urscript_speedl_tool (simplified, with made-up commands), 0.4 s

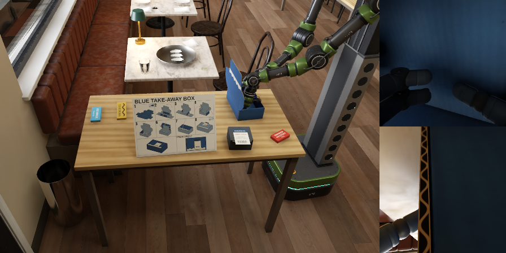R 345 1154 1688, -58 80 -17, 24 -3 -97, 25, tips 0 -23 129, 12 20 130, -12 20 130. L 354 1163 1555, -14 90 42, -7 42 -91, 21, tips 0 18 128, 12 -19 131, -12 -19 130. Base. Camera 1173, 2 65 76, 100 -3 0

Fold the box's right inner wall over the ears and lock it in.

right: speedl(in_tool([-0.068, -0.013, -0.126, 0.00, 0.00, 0.00]), a=5)
right: rq_move(178)
right: set_thumb([0.000, 0.005, 0.001])
right: set_index([0.000, 0.000, 0.000])
right: set_middle([0.000, 0.000, 0.000])
left: speedl(in_tool([-0.010, -0.061, -0.122, 0.00, 0.00, 0.00]), a=5)
left: rq_move(201)
left: set_thumb([0.000, 0.003, 0.001])
left: set_index([0.000, 0.000, 0.000])
left: set_middle([0.000, 0.000, 0.000])
set_base([-0.001, 0.000, -0.002])
